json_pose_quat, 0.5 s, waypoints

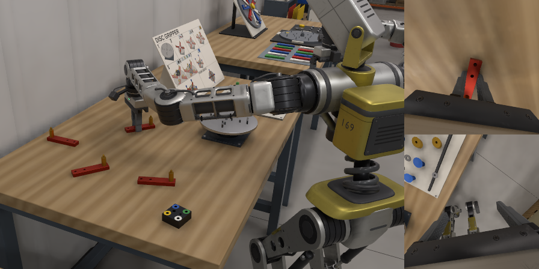R 378 -189 162, 0 0 -100, 0 -100 0, 110. L 480 504 14, -1 0 -100, 100 9 -1, 23. Base. Camera -810 827 662, 81 -36 -45, -38 -92 5
{"right": {"position": [0.378, -0.189, 0.162], "rotation": [0.000, -1.000, 0.000, 0.000], "gripper": 0.110}, "left": {"position": [0.480, 0.504, 0.014], "rotation": [0.002, -0.676, -0.737, 0.003], "gripper": 0.023}, "base": [0.000, 0.000, 0.000]}

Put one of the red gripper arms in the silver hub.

{"right": {"position": [0.379, -0.189, 0.162]}, "left": {"position": [0.478, 0.497, 0.041], "rotation": [0.001, -0.681, -0.732, 0.003], "gripper": 0.000}}
